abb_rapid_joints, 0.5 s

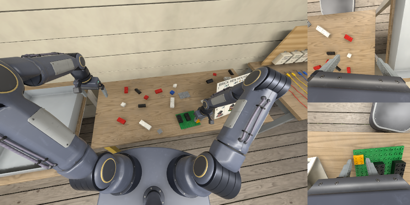R joints 20 52 -5 103 -41 22 -1, 424 -328 37, 0 0 -100, -28 96 0, 41. L joints 1 18 -14 98 -17 60 -6, 437 344 308, 0 0 -100, 0 100 0, 110. Torso joints 574. Base. Camera 44 2 835, 55 1 -83, 2 -100 0
T_ROB_R: MoveAbsJ [19.9,51.8,-5.4,103.3,-40.6,21.8,-1.4], vmax, fine, tool0;
T_ROB_R: g_MoveTo 40.7;
T_ROB_L: MoveAbsJ [1.0,18.2,-14.4,98.1,-17.3,60.3,-6.5], vmax, fine, tool0;
T_ROB_L: g_MoveTo 110.0;
Set_torso [574.3];
Set_base [0.0,0.0,0.0];

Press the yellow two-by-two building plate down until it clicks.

T_ROB_R: MoveAbsJ [19.9,51.8,-5.4,103.4,-40.6,21.9,-1.5], vmax, fine, tool0;
T_ROB_R: g_MoveTo 13.7;
